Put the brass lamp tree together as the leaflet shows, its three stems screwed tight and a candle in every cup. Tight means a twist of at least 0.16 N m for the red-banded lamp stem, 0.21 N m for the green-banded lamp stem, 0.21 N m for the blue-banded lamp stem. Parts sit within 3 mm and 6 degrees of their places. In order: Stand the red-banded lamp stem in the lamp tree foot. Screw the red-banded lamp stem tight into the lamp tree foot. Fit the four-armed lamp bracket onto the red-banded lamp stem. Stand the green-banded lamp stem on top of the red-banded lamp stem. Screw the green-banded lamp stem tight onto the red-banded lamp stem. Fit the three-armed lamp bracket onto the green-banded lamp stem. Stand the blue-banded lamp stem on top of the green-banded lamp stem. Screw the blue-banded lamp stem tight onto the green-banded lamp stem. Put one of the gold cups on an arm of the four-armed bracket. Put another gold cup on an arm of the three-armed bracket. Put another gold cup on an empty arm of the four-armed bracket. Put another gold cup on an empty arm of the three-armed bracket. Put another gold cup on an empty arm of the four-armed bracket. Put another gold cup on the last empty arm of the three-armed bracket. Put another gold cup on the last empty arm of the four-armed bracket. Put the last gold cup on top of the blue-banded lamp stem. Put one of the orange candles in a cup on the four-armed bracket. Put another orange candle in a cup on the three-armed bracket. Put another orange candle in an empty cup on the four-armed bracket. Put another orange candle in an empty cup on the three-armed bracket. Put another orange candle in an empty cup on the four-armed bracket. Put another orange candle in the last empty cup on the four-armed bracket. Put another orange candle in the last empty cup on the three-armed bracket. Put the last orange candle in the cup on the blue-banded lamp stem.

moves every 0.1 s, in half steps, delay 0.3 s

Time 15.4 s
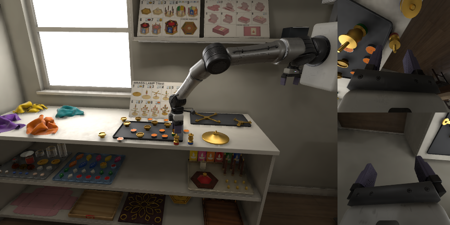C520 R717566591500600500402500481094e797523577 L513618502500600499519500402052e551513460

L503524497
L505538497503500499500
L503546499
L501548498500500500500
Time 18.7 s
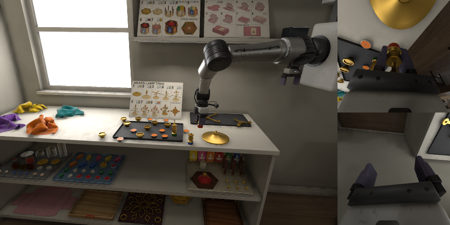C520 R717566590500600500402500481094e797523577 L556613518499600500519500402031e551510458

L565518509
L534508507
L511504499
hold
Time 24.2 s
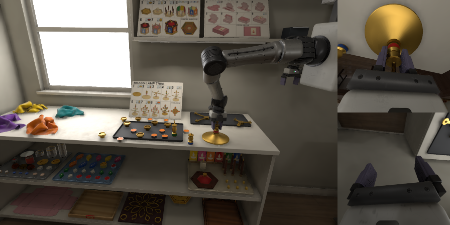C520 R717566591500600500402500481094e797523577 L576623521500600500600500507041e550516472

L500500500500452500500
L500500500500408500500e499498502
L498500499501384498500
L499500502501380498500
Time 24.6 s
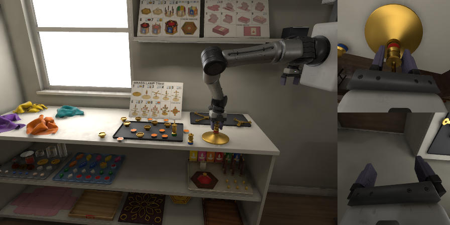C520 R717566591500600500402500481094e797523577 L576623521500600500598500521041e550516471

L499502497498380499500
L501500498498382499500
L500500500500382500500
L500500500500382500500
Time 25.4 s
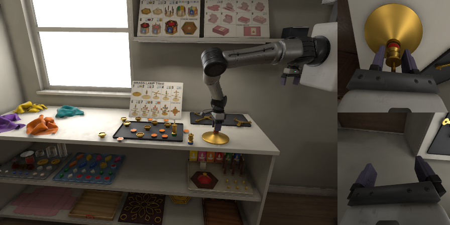C520 R717566591500600500402500481094e797523577 L576623521500600500473500596041e550517470

L500500500500380500500
L500500500498382499500
L500500500498382499500
L502500501500380500500e499498502
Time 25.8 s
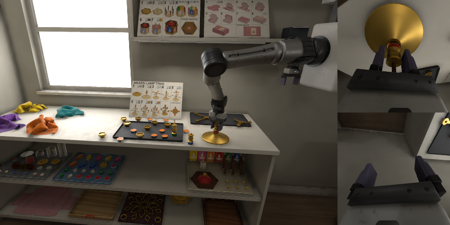C520 R717566591500600500402500481094e797523577 L576623521500600500405500530041e551518469

L502500501500380500500
L501500503501380498500
L500500500500382500500
L500500500500382500500
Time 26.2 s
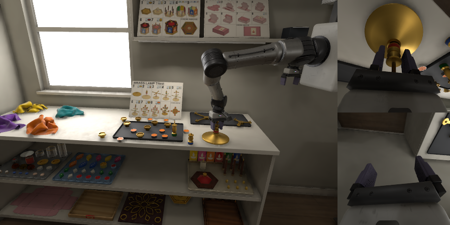C520 R717566591500600500402500481094e797523577 L576623521500600500416500446041e551518469

L500500500500380500500
L500500500500388500500
L500500500500430500500
L500500500500474500500
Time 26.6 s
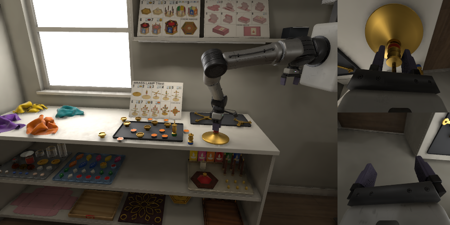C520 R717566591500600500402500481094e797523577 L576623521500600500477500403041e551519468

hold
hold
L500500500500500500479
hold
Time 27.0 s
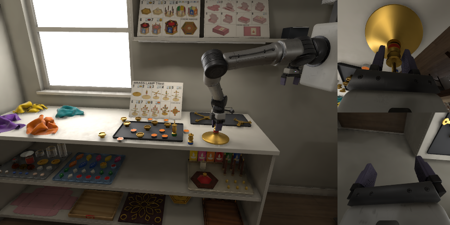C520 R717566591500600500402500481094e797523577 L576623521500600500519500402041e551519468

hold
hold
hold
hold
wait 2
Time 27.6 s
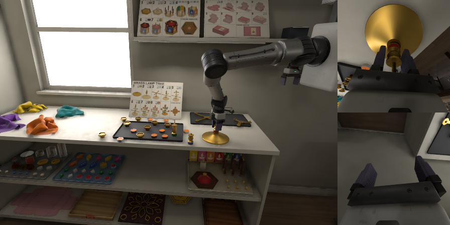C520 R717566591500600500402500481094e797523577 L576623521500600500519500402031e551519468

L499500502500508500500
L500500500500550500500
L500500500500594500500e499494504
L500500500500614500500
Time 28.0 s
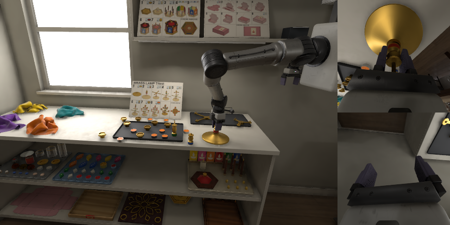C520 R717566591500600500402500481094e797523577 L576623521500600500513500401031e551519468

L500500500500618500500
L500500500500620500500
L500500500500620500500
L500500500502620501500
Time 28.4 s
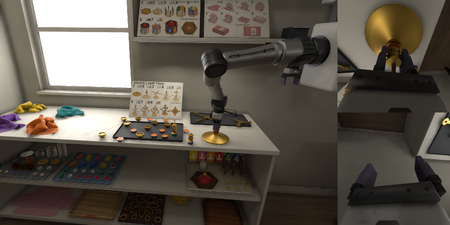C520 R717566591500600500402500481094e797523577 L576623521500600500445500417031e551519469

L499500502502620501500e498492506
L500500500500620500500
L499500502500620500500
L499500502500620500500
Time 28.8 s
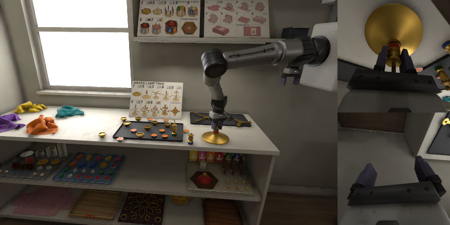C520 R717566591500600500402500481094e797523577 L576623521500600500400500501031e551518469

L499500502500618500500
L500500500500618500500
L500500500500620500500
L499500502500620500500e499496508
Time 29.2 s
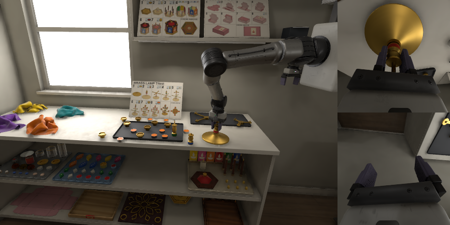C520 R717566591500600500402500481094e797523577 L576623521500600500429500570031e551518470

L499500502502620501500
L499500502502620501500
L499500502502620501500
L500500500502620501500
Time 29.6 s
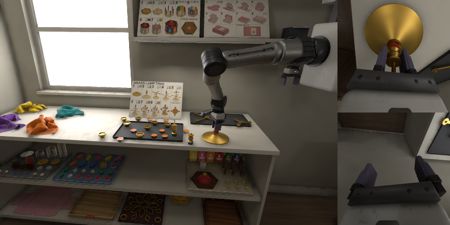C520 R717566591500600500402500481094e797523577 L576623521500600500509500600031e550517471

L500500500502618501500e499494508
L502500501500618500500
L502500501500612500500
L500500500500572500500
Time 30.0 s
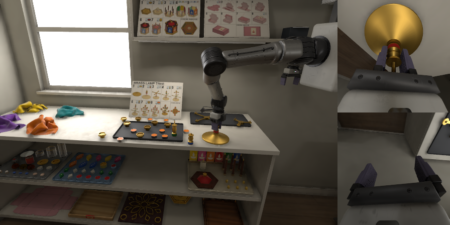C520 R717566591500600500402500481094e797523577 L576623521499600500588500548031e550516472

hold
hold
hold
L500500500500500500514
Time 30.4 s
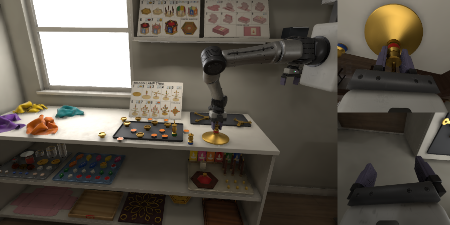C520 R717566591500600500402500481094e797523577 L576623521500600500600500507031e550516472

L500500500500500500510
hold
hold
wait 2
L500500500500474500500
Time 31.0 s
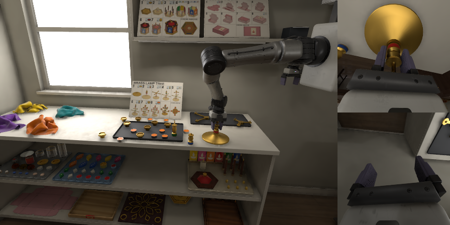C520 R717566591500600500402500481094e797523577 L576623521500600500600500507041e550516472

L500500500500428500500
L500500500500394500500
L498500499501382498500
L498500499501380498500
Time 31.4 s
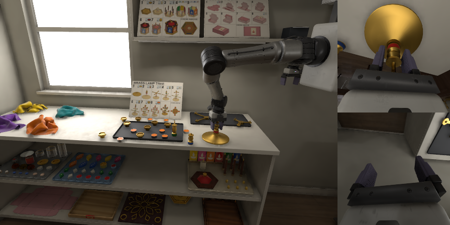C520 R717566591500600500402500481094e797523577 L576623521500600500595500530041e550516472

L499500497498380499500
L501500498498380499500e499496502
L500500500500380500500
L499500502500382500500
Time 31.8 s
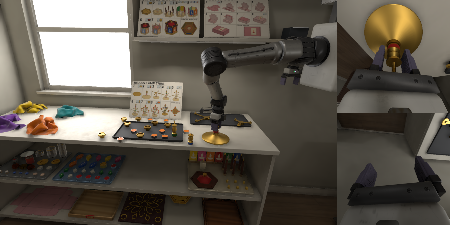C520 R717566591500600500402500481094e797523577 L575623521500600500527500596041e550517471

L501500498498380499500
L502500501500380500500
L502500501500382500500
L503500499500382500500
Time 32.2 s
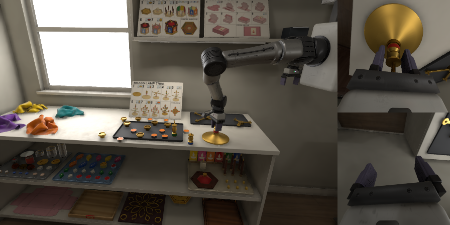C520 R717566591500600500402500481094e797523577 L575623521501600500453500588041e551517470

L501500498498380499500
L500500500498380499500
L499500502500380500500
L502500501500380500500e499498502
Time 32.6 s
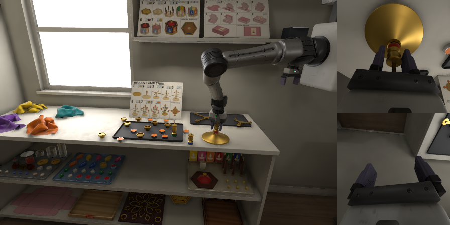C520 R717566591500600500402500481094e797523577 L576623520500600500402500520041e551518469

L502500501500382500500
L501500503500382500500
L500500500500380500500
L500500500500380500500
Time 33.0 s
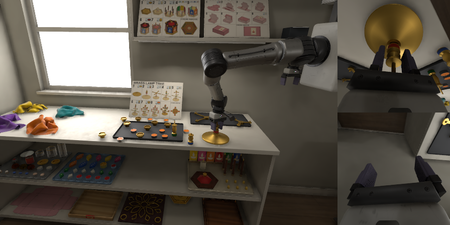C520 R717566591500600500402500481094e797523577 L576623521500600500422500437041e551518469

L500500500501382498500
L500500500501408498500
L500500500500454500500
L500500500
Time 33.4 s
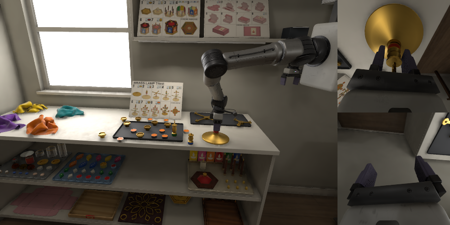C520 R717566591500600500402500481094e797523577 L576623521500600500499500400041e551519468

hold
L500500500500500500500
hold
hold
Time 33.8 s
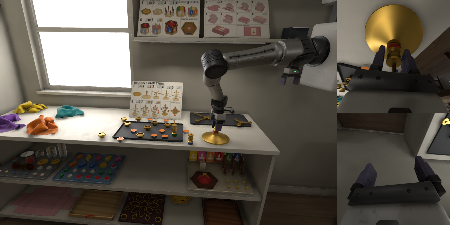C520 R717566591500600500402500481094e797523577 L576623521500600500519500402041e551519468

L500500500500500500479
hold
hold
hold
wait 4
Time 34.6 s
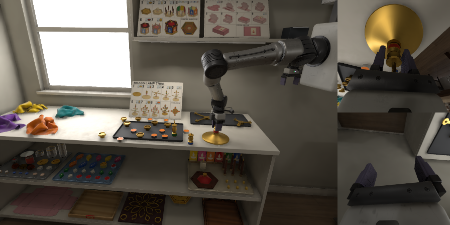C520 R717566591500600500402500481094e797523577 L576623521500600500519500402031e551519468

L499500502500526500500
L500500500500574500500e498492506
L500500500500608500500
L500500500500618500500
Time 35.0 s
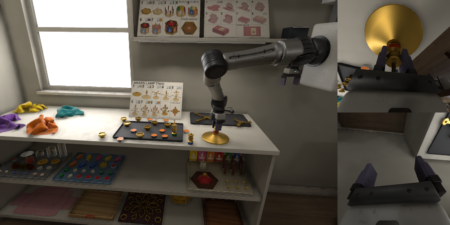C520 R717566591500600500402500481094e797523577 L576623521500600500513500401031e551519468

L500500500500618500500
L500500500502620501500
L499500502502620501500
L499500502500620500500
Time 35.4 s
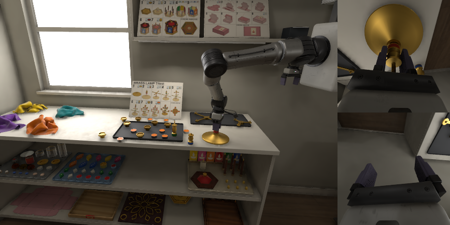C520 R717566591500600500402500481094e797523577 L576623521500600500436500424031e551519469

L499500502500618500500
L499500502500618500500e499496508
L499500502500620500500
L499500502500620500500
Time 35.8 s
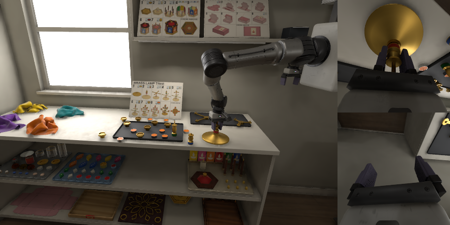C520 R717566591500600500402500481094e797523577 L576623520500600500401500511031e551518469

L499500502502620501500
L499500502502620501500
L499500502500620500500
L499500502500620500500e499496508
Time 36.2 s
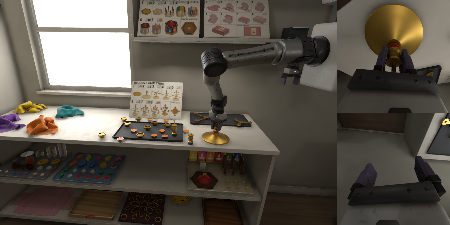C520 R717566591500600500402500481094e797523577 L576623521500600500437500578031e551518470

L499500502502620501500
L499500502502618501500
L502500501502618501500
L502500501502620501500
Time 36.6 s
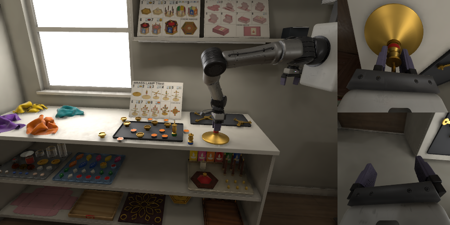C520 R717566591500600500402500481094e797523577 L575623521500600500530500595031e550517471

L502500501500620500500e499494508
L502500501501620498500
L500500500501594498500
L500500500500546500500
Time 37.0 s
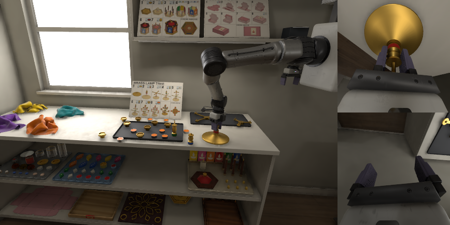C520 R717566591500600500402500481094e797523577 L576623521499600500588501548031e550517472

hold
hold
L500500500500500500515
L500500500500500500510
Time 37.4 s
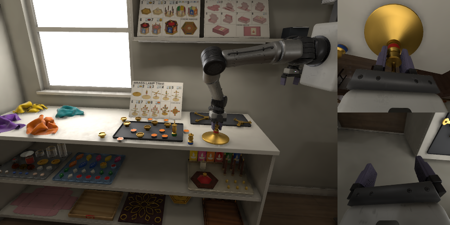C520 R717566591500600500402500481094e797523577 L576623521500600500600500507031e550516473

hold
hold
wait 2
L500500500500492500500
L500500500500450500500
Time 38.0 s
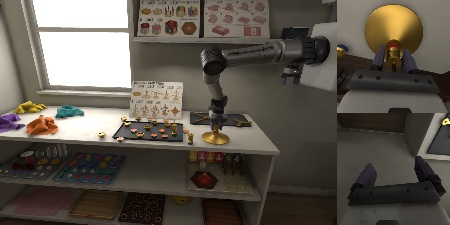C520 R717566591500600500402500481094e797523577 L576623521500600500600500507041e550516473

L500500500500406500500
L498500499500386500500
L498500499500382500500
L500500500500380500500
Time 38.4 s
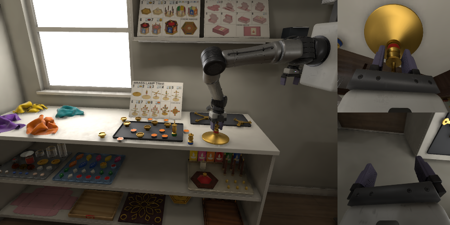C520 R717566591500600500402500481094e797523577 L576623521500600500586500550041e550517472

L500500500500380500500
L501500498500380500500
L499500497500380500500
L501500498500382500500
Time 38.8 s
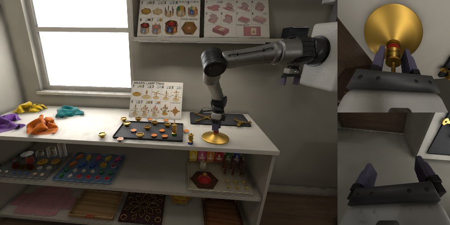C520 R717566591500600500402500481094e797523577 L576623521500600500527500596041e551518471

L500500500500382500500
L502500501501380498500
L502500501501380498500
L500500500500380500500e499498502
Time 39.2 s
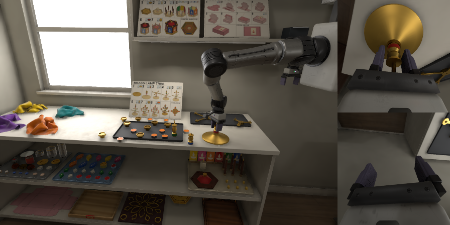C520 R717566591500600500402500481094e797523577 L576623521500600500435500576041e551518469

L500500500498382499500
L501498503500382500500
L503500499500380500500
L503500499500380500500
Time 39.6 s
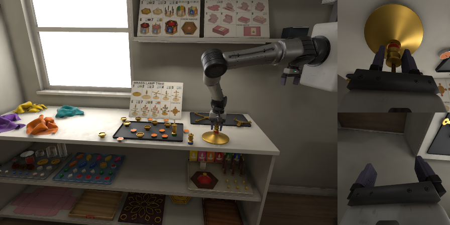C520 R717566591500600500402500481094e797523577 L576623521500600500400500509041e551519469

L500500500501382498500
L499500502501380498500
L499500502498380499500
L499500502498380499500e501502504
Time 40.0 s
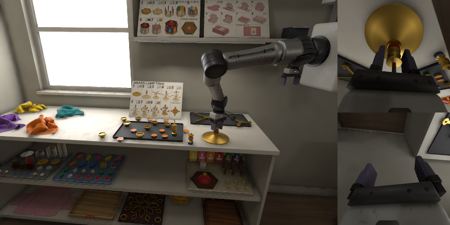C520 R717566591500600500402500481094e797523577 L576623521500600501437501422041e551519468

L500500500500388500500
L500500500500430500500
L501500498500474500500
hold
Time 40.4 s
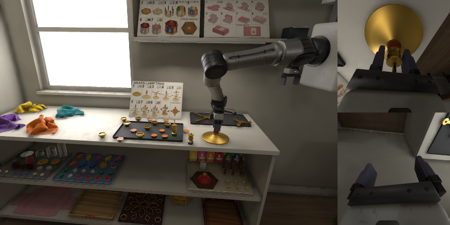C520 R717566591500600500402500481094e797523577 L576623521500600500508500400041e551520468

hold
L500500500500502500479
hold
hold
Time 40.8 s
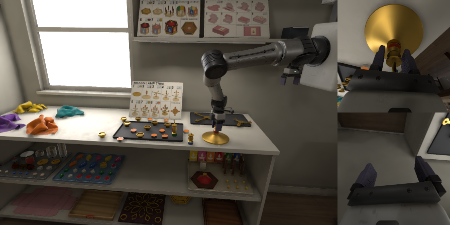C520 R717566591500600500402500481094e797523577 L576623521500600500519500402041e551520468

hold
hold
hold
L499500502500506500500
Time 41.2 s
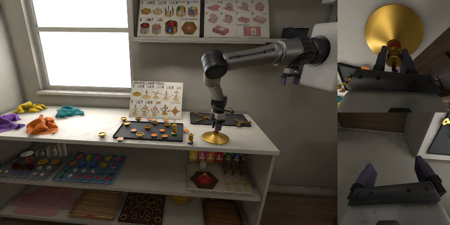C520 R717566591500600500402500481094e797523577 L576623521500600500519500402031e551520468

L500500500500544500500
L500500500500586500500
L500500500500606500500
L500500500500610500500
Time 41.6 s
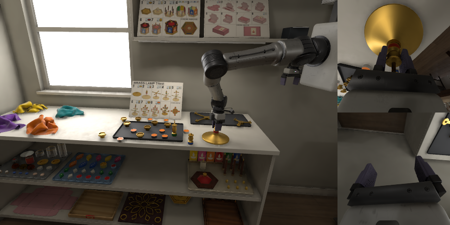C520 R717566591500600500402500481094e797523577 L576623521500600500506500400031e551520468

L500500500500610500500e499496508
L500500500502610501500
L500500500502610501500
L500500500500610500500
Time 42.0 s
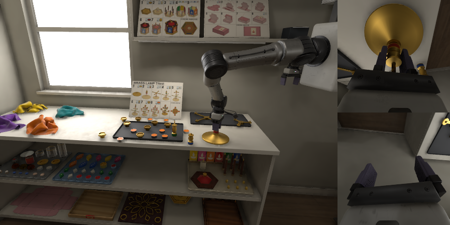C520 R717566591500600500402500481094e797523577 L576623521500600500433500426031e551519469

L500500500500610500500
L500500500500610500500
L500500500500610500500
L500500500500610500500
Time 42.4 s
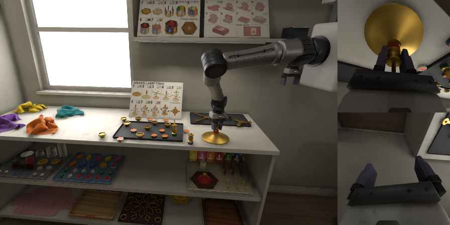C520 R717566591500600500402500481094e797523577 L576623521500600500400500507031e551519469

L500500500500610500500e499496508
L500500500500610500500
L499500502500610500500
L499500502500610500500
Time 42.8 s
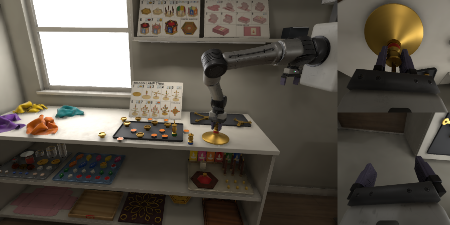C520 R717566591500600500402500481094e797523577 L576623521500600500429500570031e551518470

L499500502502610501500
L499500502502610501500
L499500502502610501500
L499500502502608501500e499494508
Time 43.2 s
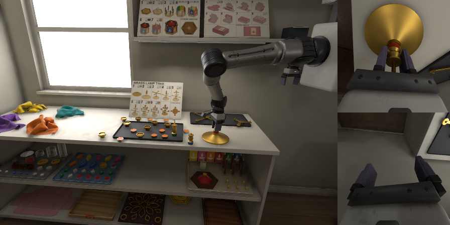C520 R717566591500600500402500481094e797523577 L576623521500600500502500600031e551518470

L499500502500594500500
L499500502501580498500
L500500500501572498500
L500500500502572501500
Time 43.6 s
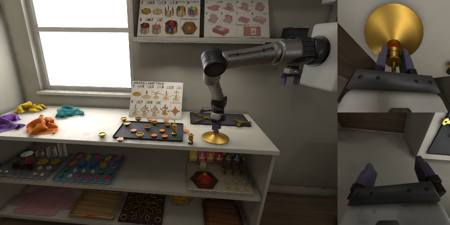C520 R717566591500600500402500481094e797523577 L576623521500600500570501571031e551517471

L500500500502572501500
L500500500500568500500
L500500500500544500500
L500500500500518500500
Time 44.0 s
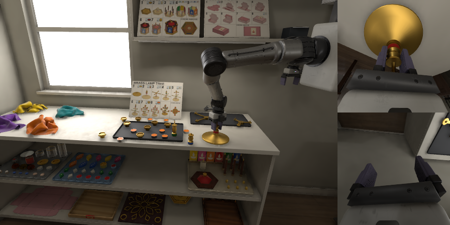C520 R717566591500600500402500481094e797523577 L576623521500600501596500526031e550517471

hold
hold
L501500498500516500500
L501500498500526500500
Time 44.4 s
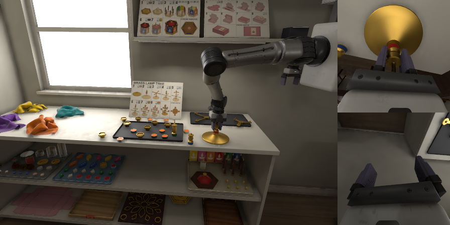C520 R717566591500600500402500481094e797523577 L576623521500600500600500508031e550517472

L500500500500520500500
hold
L500500500500504500500
hold
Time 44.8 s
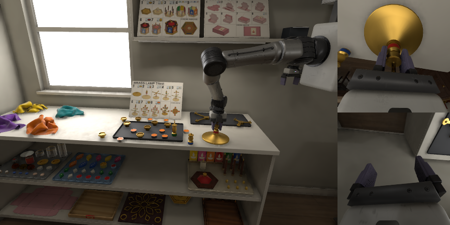C520 R717566591500600500402500481094e797523577 L576623521500600500600500496031e550517472

L500500500500502500540
hold
hold
hold
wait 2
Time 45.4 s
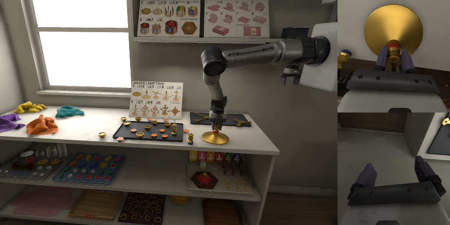C520 R717566591500600500402500481094e797523577 L576623521500600500600500495034e550517472

hold
hold
L500496500
L499472502500494500500
